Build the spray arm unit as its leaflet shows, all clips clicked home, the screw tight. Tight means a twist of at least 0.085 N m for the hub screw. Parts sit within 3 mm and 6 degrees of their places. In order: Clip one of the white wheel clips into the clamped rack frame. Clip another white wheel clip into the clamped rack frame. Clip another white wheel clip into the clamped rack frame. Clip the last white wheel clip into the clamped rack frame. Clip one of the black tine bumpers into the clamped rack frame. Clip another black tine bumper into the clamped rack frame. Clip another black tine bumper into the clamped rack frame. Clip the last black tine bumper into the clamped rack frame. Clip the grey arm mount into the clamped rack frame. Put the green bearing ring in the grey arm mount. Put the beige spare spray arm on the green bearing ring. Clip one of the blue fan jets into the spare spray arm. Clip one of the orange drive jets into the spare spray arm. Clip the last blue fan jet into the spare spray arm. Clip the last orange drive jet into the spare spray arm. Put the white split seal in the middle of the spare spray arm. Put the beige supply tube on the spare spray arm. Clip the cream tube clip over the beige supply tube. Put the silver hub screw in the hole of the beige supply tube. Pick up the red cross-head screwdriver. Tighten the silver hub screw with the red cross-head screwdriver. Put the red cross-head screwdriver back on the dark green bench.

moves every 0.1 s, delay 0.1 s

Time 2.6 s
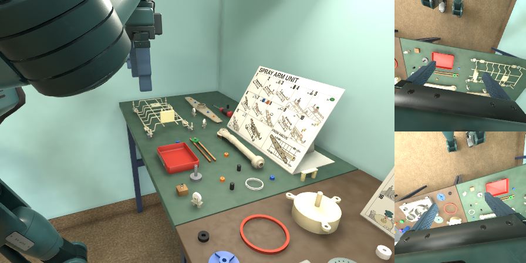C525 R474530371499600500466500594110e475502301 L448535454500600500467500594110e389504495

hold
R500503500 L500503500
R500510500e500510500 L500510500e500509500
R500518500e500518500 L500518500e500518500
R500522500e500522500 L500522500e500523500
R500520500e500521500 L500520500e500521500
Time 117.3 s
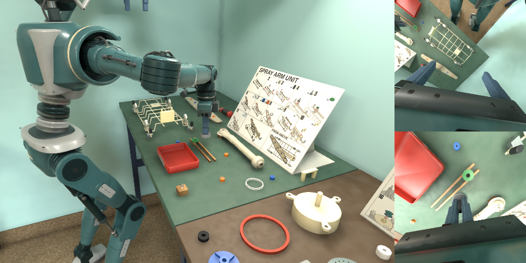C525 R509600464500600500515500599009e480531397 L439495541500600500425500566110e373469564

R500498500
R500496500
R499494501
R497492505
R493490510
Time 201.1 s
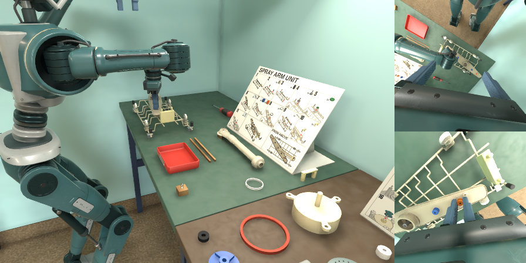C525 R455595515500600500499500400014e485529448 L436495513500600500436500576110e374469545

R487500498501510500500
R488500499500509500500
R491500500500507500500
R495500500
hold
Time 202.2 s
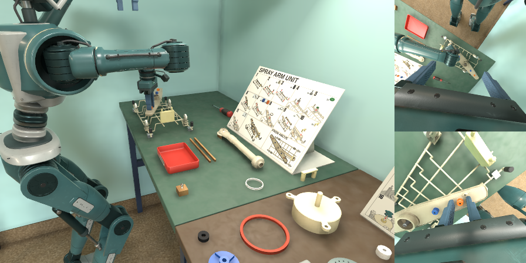C525 R450595515500600501485501401025e485529449 L436495513500600500436500576110e374469545

hold
R500498500
R500495500
R500490500e500493500
R501487499500500500540e500491499
R504485495e502489492
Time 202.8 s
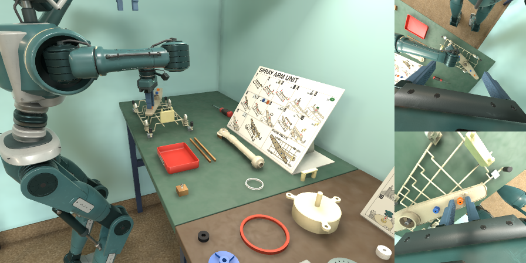C525 R450592515500600501485501401025e485528449 L436495513500600500436500577110e374469545

R509486489
R519485479
R527487469
R532491462
R536495459
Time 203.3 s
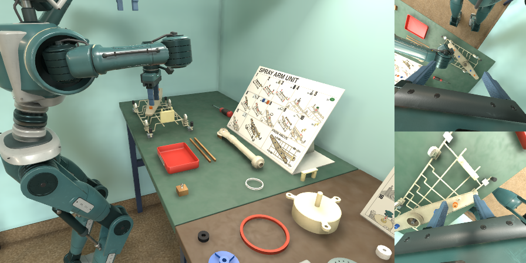C525 R457585507500600501485501401065e487523438 L436495513500600500436500576110e374469545

R537498458
R538501457
R536504458499500500500
R536507458e490504455
R536509458e487503456
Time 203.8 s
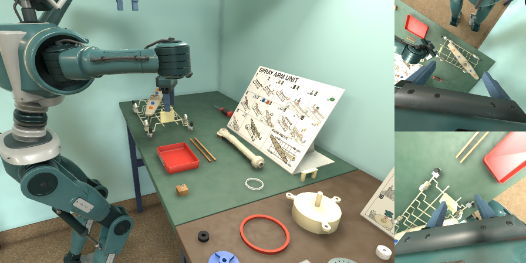C525 R478585482500600501485501401065e485526405 L436495513500600500436500576110e374469546

R537511457e485504459
R536512458
R537511459
R536511458
R536511458
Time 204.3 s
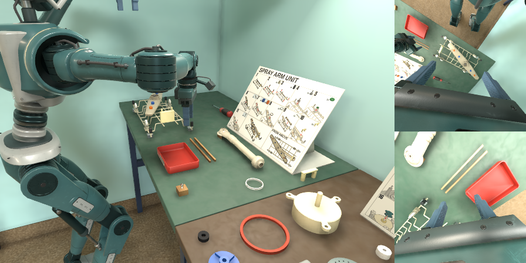C525 R495590462499600501485501401065e478528389 L436495513500600500436500576110e374469545

R536511458
R536512458499500500500
R536511459
R536511458
R536511458
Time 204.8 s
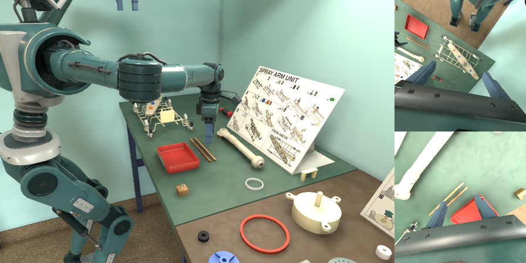C525 R514596440499600501485501401065e472530379 L436495513500600500436500576110e374469545

R536512458
R536512459
R535511460
R534511461499500500500e507500508
R532512463e511499513
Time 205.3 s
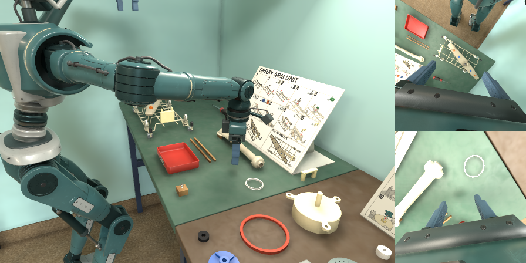C525 R534602415499600501485501401065e472531380 L436495513500600500436500576110e374469545

R524511473
R516511483
R507509492
R503506498
hold
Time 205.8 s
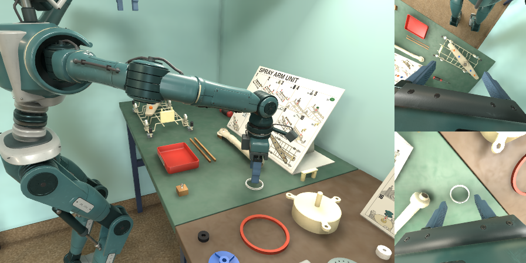C525 R543608405499600500485500401065e475532384 L436495513500600500436500576110e374469545

hold
hold
R500505500
R500511500
R501516501500500499500
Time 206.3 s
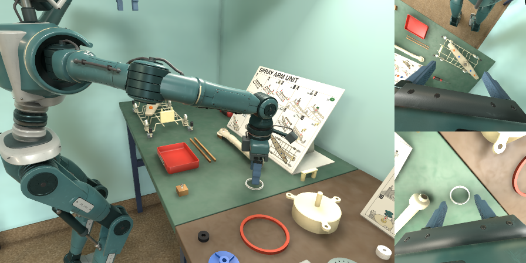C525 R544609405499600500485500401065e475533384 L436495513500600500436500576110e374469545

R502518501
R501514501
R500508500
hold
hold
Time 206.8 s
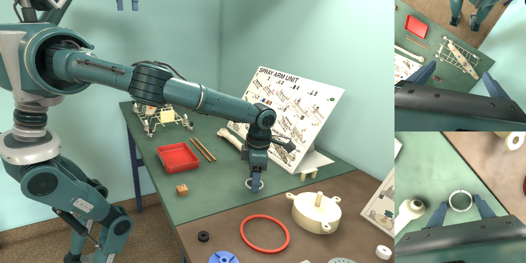C525 R544616405500600500485500401065e476535386 L436495513500600500436500576110e374469545

R500501500500500500460
R500501500500500500460
R500501500500500500460
R500501500500500500460
R500501500500500500490
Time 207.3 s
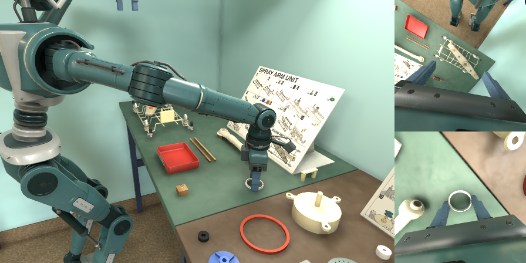C525 R544616405500600500485500401052e476535386 L436495513500600500436500576110e374469545

R500501500500500500490
R500501500500500500490
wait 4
R500497500
R500492500
R500484500
R500479501
R497476504
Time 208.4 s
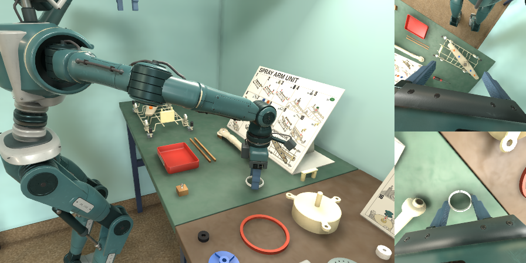C525 R544613405500600500485500401051e476534385 L436495513500600500436500576110e374469545

R494477510
R487480522
R479484532
R474487540
R471489544
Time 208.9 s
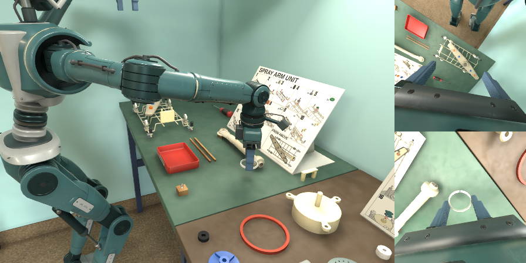C525 R537601416501600500485500401051e473531380 L436495513500600500436500576110e374469545

R471489545
R470490545
R470490546
R470490545e508495512 Le500500500
R471489545
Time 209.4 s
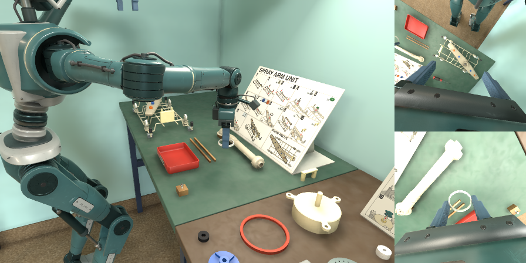C525 R522596439500600500485500401051e475530383 L436495513500600500436500576110e374469545

R470489546
R470489546
R471490545
R471489545
R470490545e513493531
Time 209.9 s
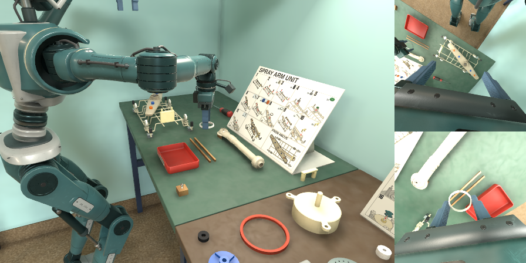C525 R508590461500600500485500401051e480528392 L436495513500600500436500576110e374469545

R470489546501500500500e512492533
R470489546e511492537
R469490546e510494541
R470491546e508494543
R470494545e505494544
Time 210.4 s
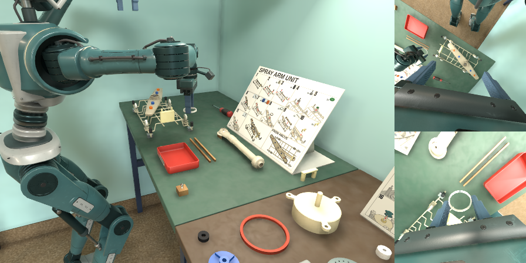C525 R492585485500600500485500401051e486524411 L436495513500600500436500576110e374469545

R470496546
R470497546
R470499546501500501500
R470501545
R470502545
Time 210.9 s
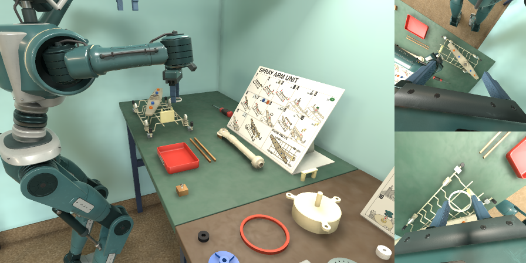C525 R477583510500600500485500401051e487523436 L436495513500600500436500576110e375470545

R469502546
R469503546
R469503546
R470503545
R471503544
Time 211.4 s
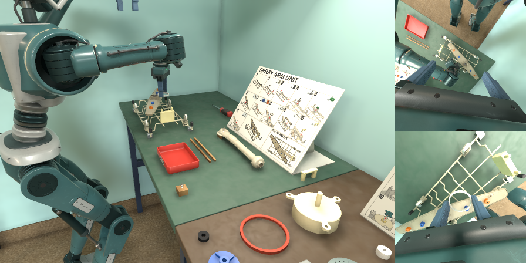C525 R461584534500600500485500401051e479524462 L436495513500600500436500576110e375470545

R474504540
R481505530
R488507518
R495507508
R499506503
